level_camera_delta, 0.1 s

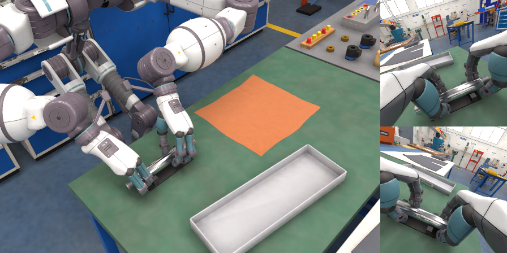R -187 706 601, 21 97 14, 68 -4 -73, 29, tips 22 30 153, 30 81 154, 6 78 155. L -102 708 680, -17 96 -22, -68 5 73, 29, tips 21 -30 154, 30 -81 154, 6 -78 155. Camera 744, -5 66 75, 100 7 0

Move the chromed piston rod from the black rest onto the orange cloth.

R500500500500500500496t500507499i500499500m500498500 L500500500500500500498t500498499i501502501m500500499
